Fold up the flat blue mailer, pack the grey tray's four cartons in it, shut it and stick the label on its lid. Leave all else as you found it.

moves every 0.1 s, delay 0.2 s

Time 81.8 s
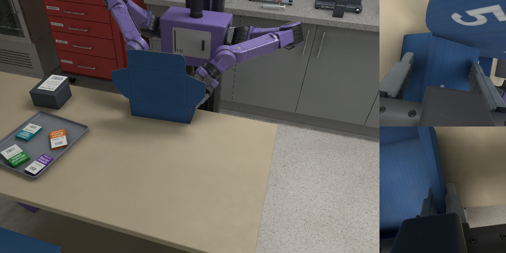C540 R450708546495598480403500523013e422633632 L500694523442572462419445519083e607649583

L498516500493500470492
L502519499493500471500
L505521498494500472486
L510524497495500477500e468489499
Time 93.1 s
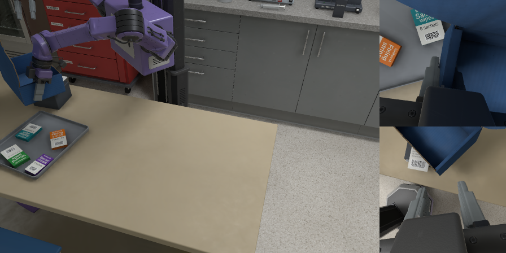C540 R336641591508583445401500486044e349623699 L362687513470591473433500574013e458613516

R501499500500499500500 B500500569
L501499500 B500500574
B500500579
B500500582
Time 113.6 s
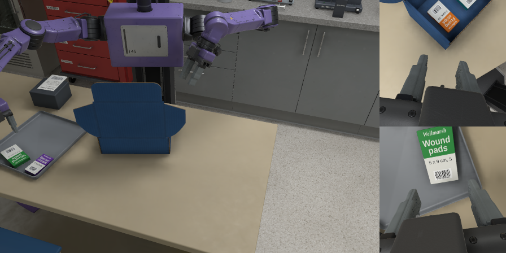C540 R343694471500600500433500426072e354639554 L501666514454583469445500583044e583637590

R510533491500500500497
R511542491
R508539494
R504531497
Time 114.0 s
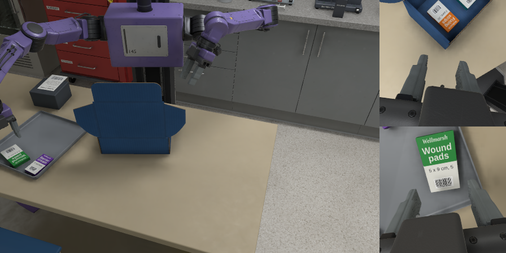C540 R346703469500600500433500426072e356643552 L501666514454583469445500583044e583637590

R501524500
R500514500500500500497
hold
hold
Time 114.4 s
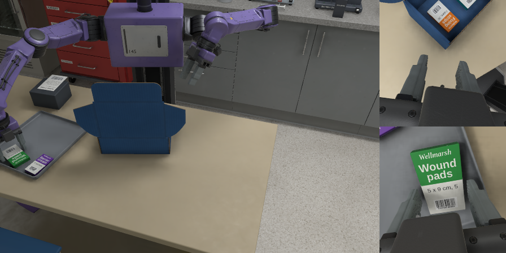C540 R346713468500600500433500426066e356647551 L501666514454583469445500583044e583637590

R500500500500500500497
hold
R499500500500500500497
hold
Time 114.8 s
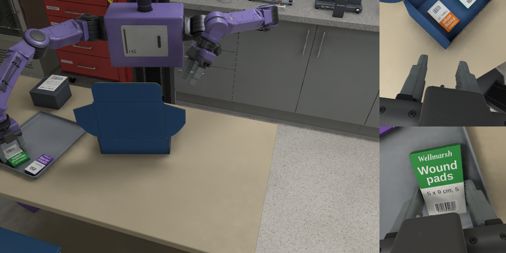C540 R347713468500600500433500425063e356647551 L501666514454583469445500583044e583637590

R500499500500500500497
hold
R500499500500500500497
hold
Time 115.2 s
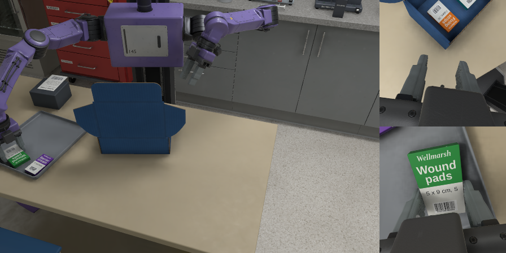C540 R346713468500600500433500425057e356647551 L501666514454583469445500583044e583637590

R500500500
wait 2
R505473503500501500500
R513448506500503500500e494473512
R533441515499507500500e487461520
R553455526500511500500e485462524
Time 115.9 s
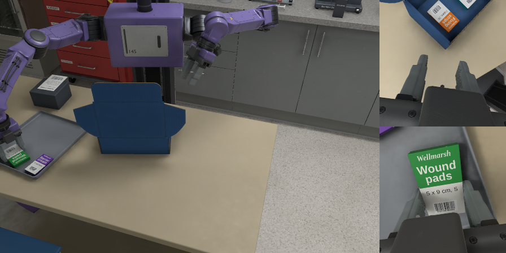C540 R348706469500600500432500426057e356643552 L500666513454583469445500583044e583637590

R567469533500513500500e488464523
R571474534501514500500
R572476534501514499500
R572476533501514499500
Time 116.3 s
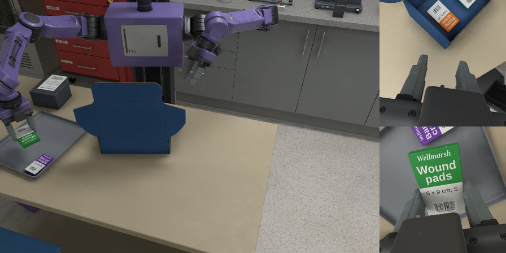C540 R366693477499600499424499435057e351629560 L501666514454583469445500583044e583636590

R575481529501515499500e519473504
R578487522501516500500e529477496
R581494514501516500500e538482488
R582498509501516499500e546484485
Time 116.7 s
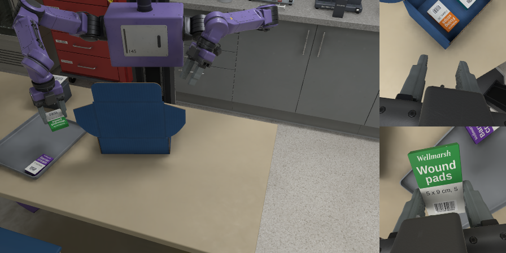C540 R395684489499600499412499453057e357619563 L501666514454583469445500583044e583636590

R583499506500516499500e551488484
R583500506500516499500e556491485
R583500506500516499500e559495487
R583500506500516499500e562500489
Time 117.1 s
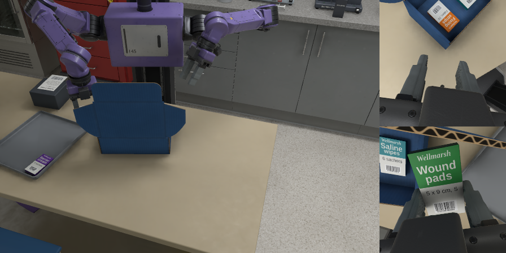C540 R425684491499600500404499471057e375614557 L501666514454583469445500583044e583636590

R583500505500517499500e564505491
R580504505500516499500e564510493
R567521505500513499500e554517492
R551540504499510499500e540522491 L500500500
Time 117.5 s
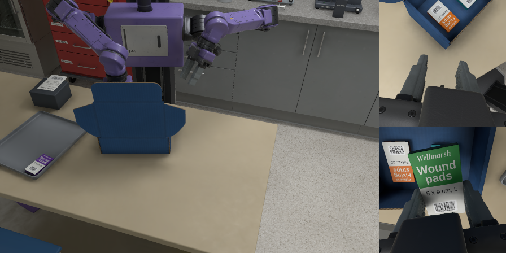C540 R451684493500600500401500489057e398615554 L501666514454583469445500583044e583636590

R529554502
R512557500
R502549500
R499537500500500500500
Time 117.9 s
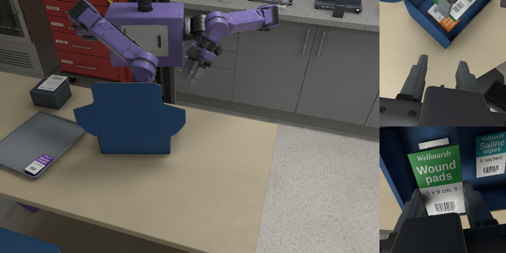C540 R468698494500600500400500501057e410623550 L501666514454583469445500583044e583636590

R500521500
R500509500
hold
hold
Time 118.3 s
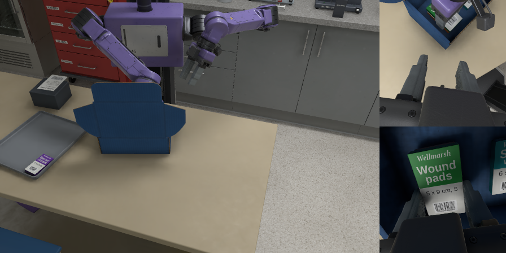C540 R468710494500600500400500501057e411627548 L501666514454583469445500583044e583636590

hold
R500500500500500500512
R500500500
hold
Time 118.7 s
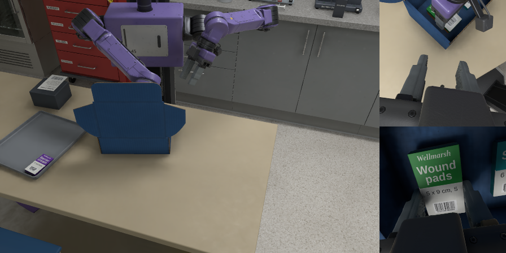C540 R468710494500600500400500501057e411627548 L501666514454583469445500583044e583636590

hold
R500495500
R500471500
R498445500e492480509
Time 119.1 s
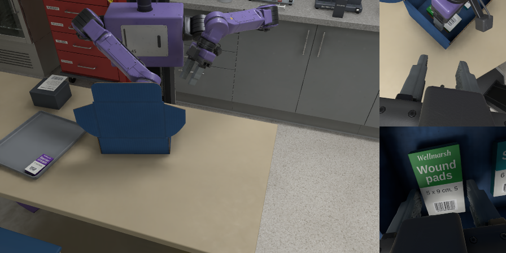C540 R468709494500600500400500501069e411627549 L501666514454583469445500583044e583636590

R490430499499502500500
R477435499499504500500
R455456497497507501500
R435480495496510501500e454473515
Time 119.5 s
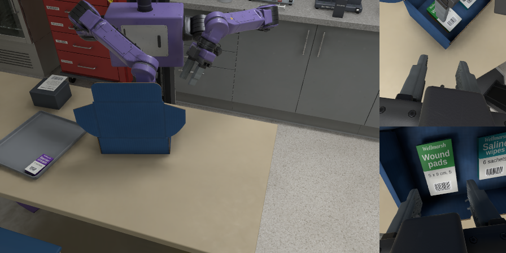C540 R465689493500600499400500503069e407618553 L501666514453583469445500583044e583636590

R422495494496512501500e446478515
R418500493496513501500e446484516
R419500494495513502500e451487518
R420501494495513502500e454490520
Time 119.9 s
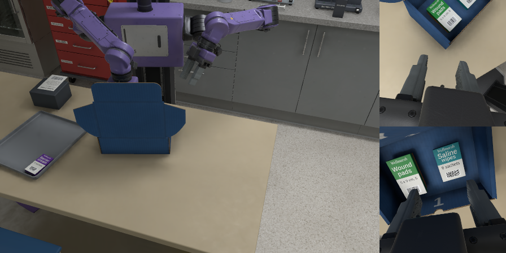C540 R436684491498600493402500518069e389609559 L501666513454583469445500583044e583636590

R420500494495513502500e456493521
R419500493495513502500e459496520
R420502489495512502500e464501516
R424505481495512502500e471507508
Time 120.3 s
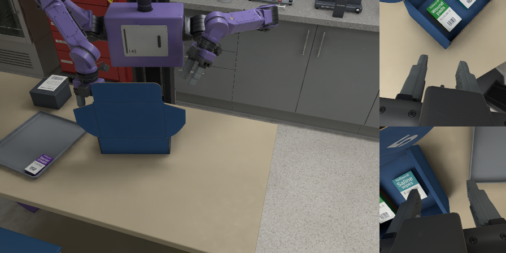C540 R410684489495599488405499532069e372606566 L501666514453583469445500583044e583637590

R437512463496510502500e486518489
R451518446497508502500e501529470
R462523434498506502500e513540457
R468524434498505501500
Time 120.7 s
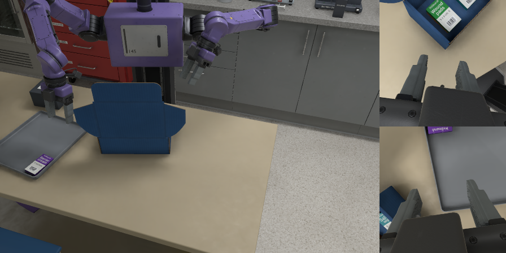C540 R385688475492598484411500545069e365612564 L501666514454583469445500583044e583637590

R479517454498503501500
R490508478
hold
hold
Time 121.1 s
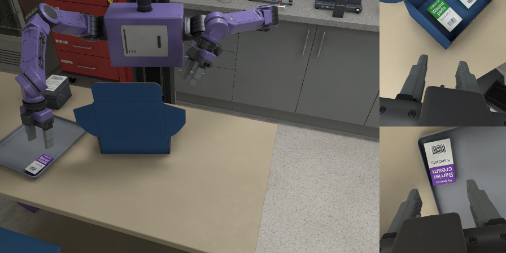C540 R377694461490598483412500548069e370624552 L501666513454583469445500583044e583637590

hold
R500501499
hold
R500500499
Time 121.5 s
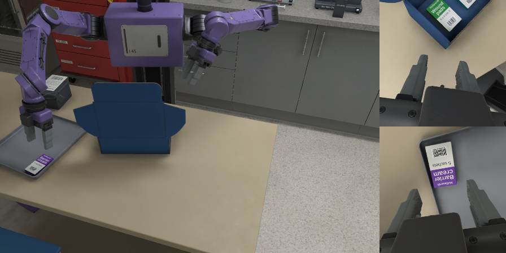C540 R378694461490598482412500548069e370624552 L501666513454583469445500583044e583636590

R500500499
hold
hold
hold
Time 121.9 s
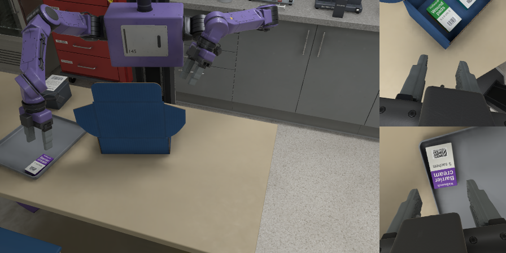C540 R377694460490598482412500548069e371624552 L501666514454583469445500583044e583636590

hold
R493515504507501496500
R486529507513501493493
R484536507515500492500
R487532505511500493495
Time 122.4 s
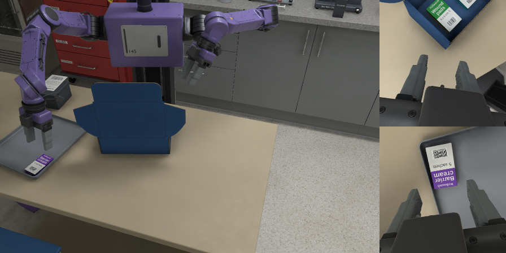C540 R376698462494599489413500549065e370629550 L501666514453583469445500583044e583637590

R494524503506500496500
R497518503503500498500
R500514501
R500512500
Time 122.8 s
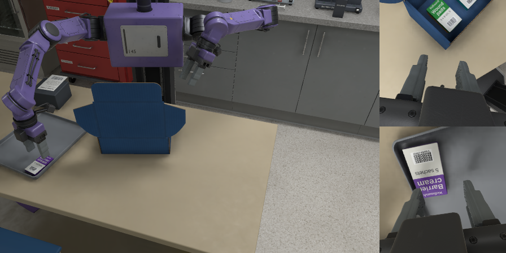C540 R372708463500600500413500549060e371638546 L501666514454583469445500583044e583636590

R500509499
hold
hold
hold
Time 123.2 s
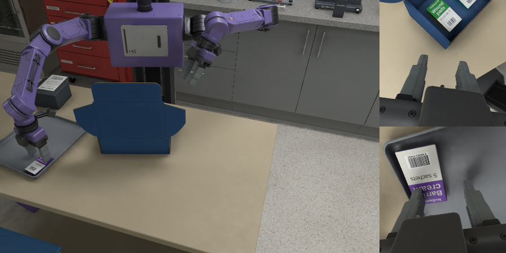C540 R372711463501600500413501549060e371640545 L501666514454583469445500583044e583636590

hold
R498501505
R496501509
R494501512
R494502512
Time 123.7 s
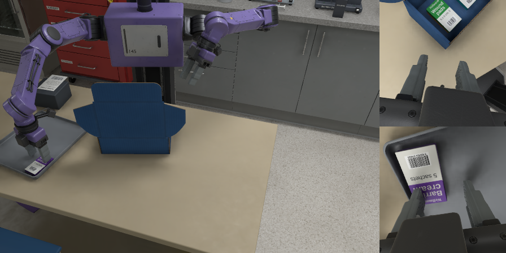C540 R372711464500600500413501548060e369638546 L501666514454583469445500583044e583636590

R495502511
R496502510
R496502510
R496500509e491495506
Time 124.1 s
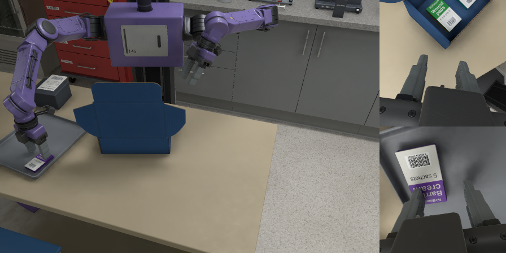C540 R370711468501600499413501549060e366634549 L501666514454583469445500583044e583636590

R498493503e496497503
R501485495500500501503e504499498
R506482485e514505491
R509485480
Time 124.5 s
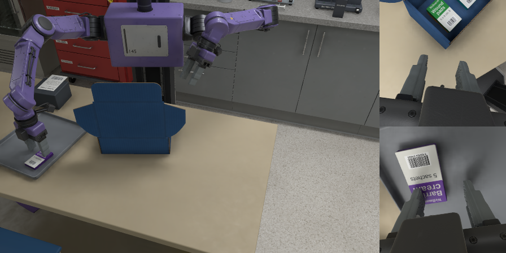C540 R369710470501600500413501549060e364633551 L501666514454583469445500583044e583636590

R508492485
R504496492
hold
hold
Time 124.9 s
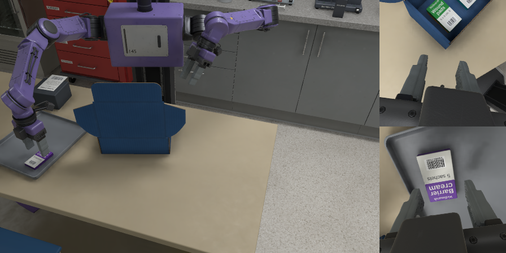C540 R372705464500600500413500549063e370636547 L501666513454583469445500583044e583636590

hold
hold
hold
hold
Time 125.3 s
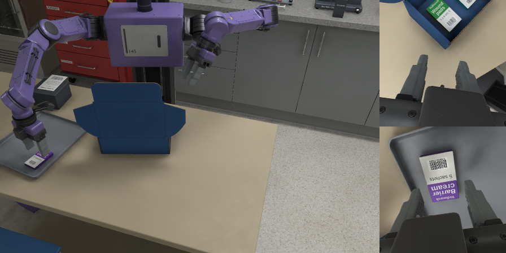C540 R372705464500600500413500549063e370636547 L501666514454583469445500583044e583636590

hold
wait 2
R500499501
hold
hold
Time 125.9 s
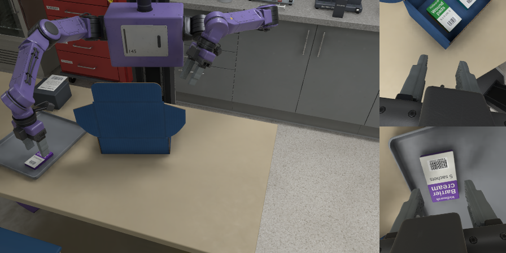C540 R372705464500600500413500549063e369636547 L501666514454583469445500583044e583636590

hold
R499509496
R498518493500500500497
R498524493
R499521496
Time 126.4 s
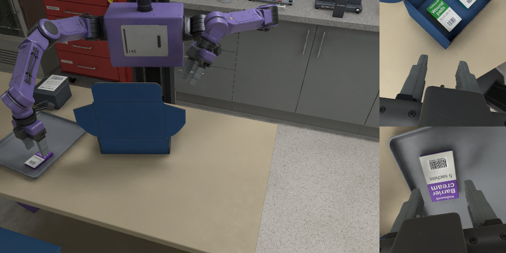C540 R372707463500600500413500549060e370638546 L501666514454583469445500583044e583636590

R500513499
R500506500
R500501500500500500500
R500500500500500500497
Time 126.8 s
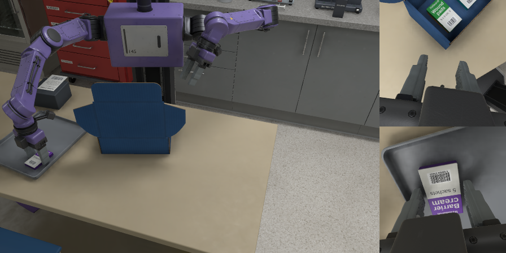C540 R371713462500600500413500549060e371642545 L501666514454583469445500583044e583636590

R500500500500500500496
R500500500500500500497
hold
R500500500500500500497
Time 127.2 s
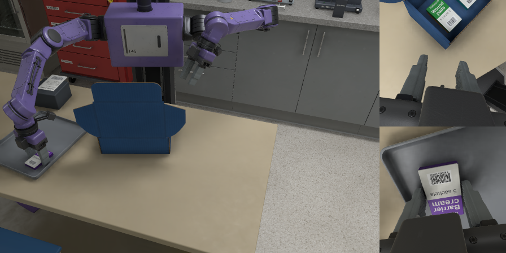C540 R371713462500600500413500549054e371642545 L501666514454583469445500583044e583636590

hold
R500500500500500500497
hold
hold
hold
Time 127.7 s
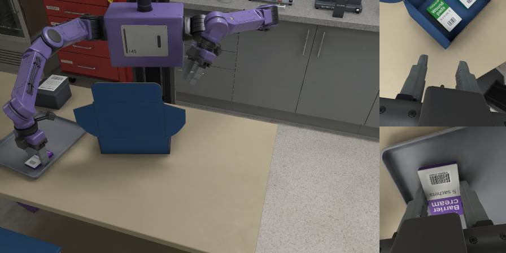C540 R371713462500600500413500549049e371642545 L501666514454583469445500583044e583636590

R503472505
R508446511500498500500
R520436527500496500500
R533448545500493500500e479444536
R542460557500492500500e477446542
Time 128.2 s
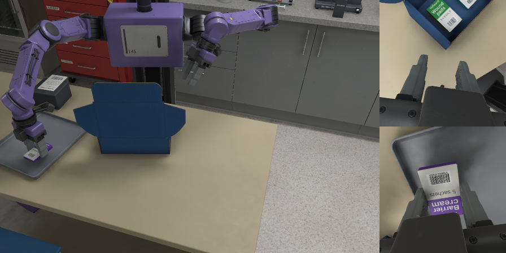C540 R374699465500600500412500547049e369631549 L501666513454583469445500583044e583636590

R546465559501490499500
R555473549501488499500
R567481534501486500500
R578490519501484500500e529488495
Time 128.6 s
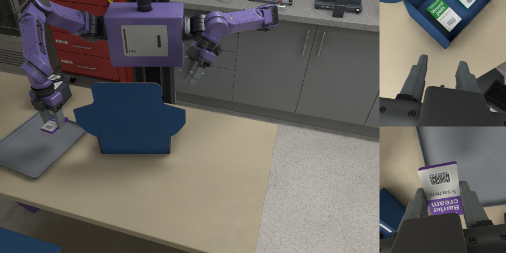C540 R393685487500600499406501534049e363614563 L500666514454583469445500583044e583636590

R584496509501483500500e538497485
R584500503501483500500e543503480
R582503502501483500500e547507480
R571517502500485499500
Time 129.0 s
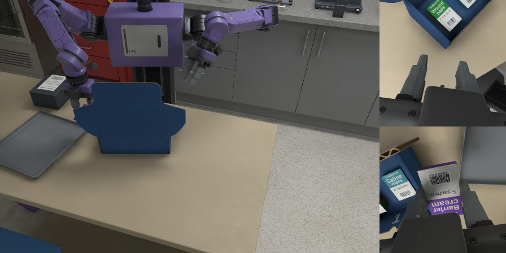C540 R419683490499600500401499517049e376611560 L501666513454583469445500583044e583636590

R557536502500488499500
R534552501500493499500
R515558499
R503552499e503520487
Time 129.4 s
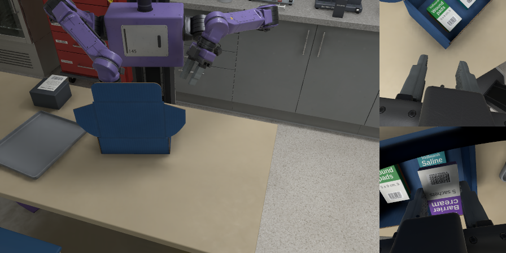C540 R441694490499600500400499501049e390616553 L501666514454583469445500583044e583636590

R500540500e500516490
R499523500e498510494
R499510500
hold
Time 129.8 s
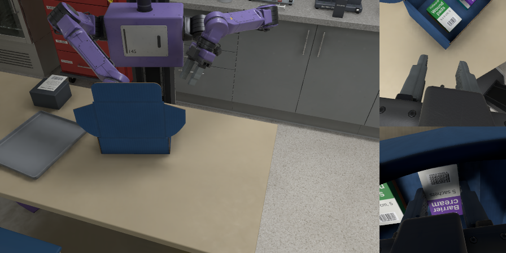C540 R442710490500600500400500500049e391622549 L501666513454583469445500583044e583636590

hold
R500500500
R500500500500500500512
hold
R500498500 L500499499501499501500
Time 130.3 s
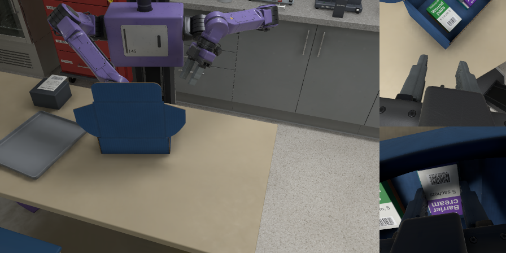C540 R442710490500600500400500501061e391622548 L501666514454583469445500583044e583636590

R500482500 L499496493510492503500
R500462500 L498492486522482506500
R498447500499499499500 L497489481530475509500
R495443499499496498500e489481514 L496487479533473510500e476475473
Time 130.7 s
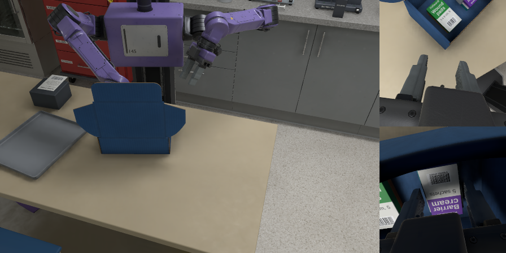C540 R442706490500600500400500501061e390620550 L501665512453584472440493580044e581633587

R489448498496488496500e477485514 L496487479533473510500e476479474
R482454496493480494497e464490514 L496486479533473509500e475482474
R475465495491474491500 L496486478532472509500
R472473494491472490497 L494485478532472509500
